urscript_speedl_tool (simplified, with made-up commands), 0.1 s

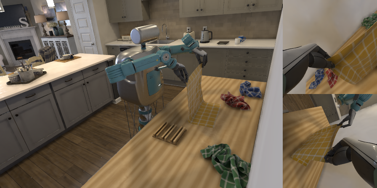R 222 429 1033, 35 90 -25, 66 -5 75, 0, tips 14 44 124, 22 48 125, 5 48 125. L 402 424 1284, 8 100 -6, -76 10 65, 0, tips 15 -45 125, 20 -55 127, 3 -48 126. Base. Camera 1616, -5 43 90, 99 11 0

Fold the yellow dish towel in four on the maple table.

right: speedl(in_tool([0.000, 0.000, 0.000, 0.00, 0.00, 0.00]), a=5)
right: rq_move(255)
right: set_thumb([0.000, 0.000, 0.000])
right: set_index([0.000, 0.000, 0.000])
right: set_middle([0.000, 0.000, 0.000])
left: speedl(in_tool([0.000, 0.000, 0.000, 0.00, 0.00, 0.00]), a=5)
left: rq_move(255)
left: set_thumb([0.000, 0.000, 0.000])
left: set_index([0.000, 0.000, 0.000])
left: set_middle([0.000, 0.000, 0.000])
set_base([-0.162, 0.000, 0.00])
